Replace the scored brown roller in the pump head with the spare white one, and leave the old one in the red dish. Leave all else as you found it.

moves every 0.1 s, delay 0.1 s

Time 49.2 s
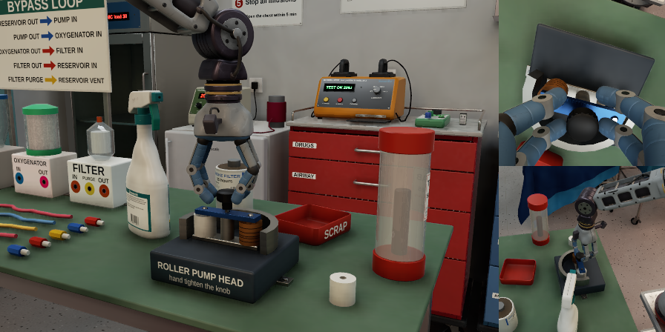C511 R491550444500600499400500506028t518478646i518522647m482524647r482476647e416448401

R505498501500466500500
R502500501500486500500r500505498
hold
R500500500m500495498
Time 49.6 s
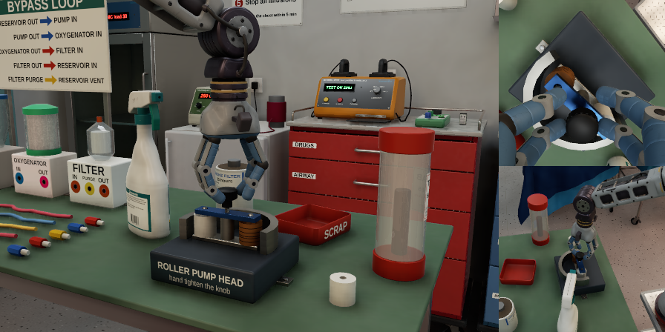C511 R493549445500600499406500465028t518478646i518522647m482524647r482476647e418448402

Rr500505499
Rm500494499r500506499
Rm500494499
hold
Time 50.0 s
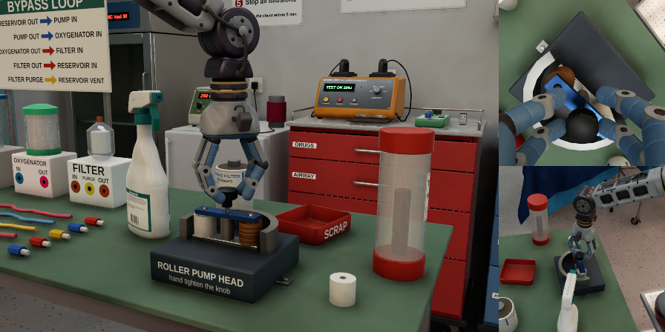C511 R493549445500600499406500465028t518478646i518522647m482524647r482476647e418448402

R500497500
R500492500
R500489500m500493498r500507498
R500488500
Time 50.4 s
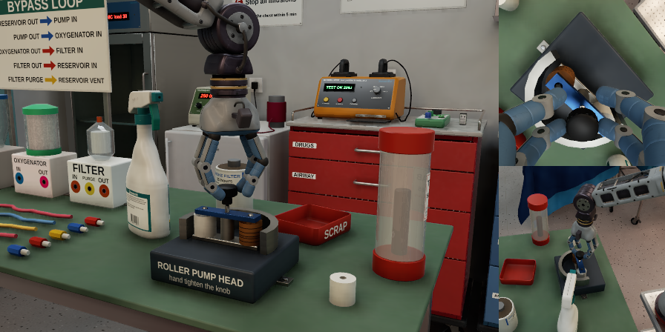C511 R492547445500600499406500465028t518478646i518522647m482523647r482476647e417448401

R505491491500503500500
R512495478500509500500
R519499464500514500500r500507498
R523500455500517500500
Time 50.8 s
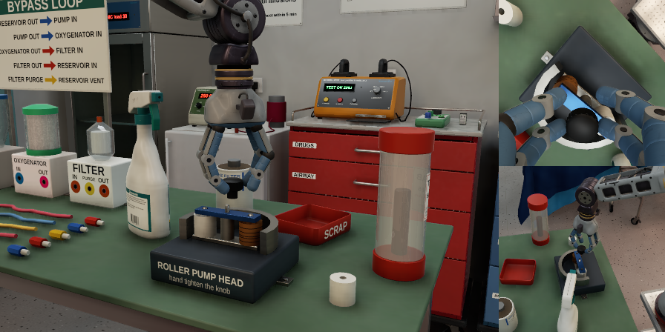C511 R496544439500600499404500473028t518478646i518522647m482523647r482477647e417448400

R525500451500518500500m500492499r500508498
R525500450500519500500
R525503451499519499500m500492498
R525507451499519499500
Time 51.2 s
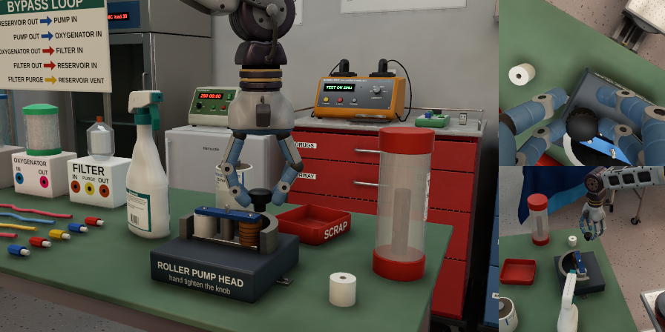C511 R506544419500600500400500499028t518478646i518522647m482523647r482477647e420448397

R522519459499515500500
R517534468500510500500
R511547482r500509497
R505553492m500492497
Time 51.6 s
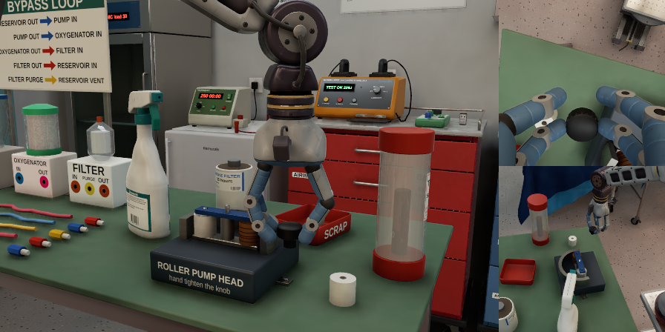C511 R514554404500600500402500518028t518478646i518522647m482523647r482477647e428450394

R501552499499500500500
R499546500m500491497
R499533500
R500519500
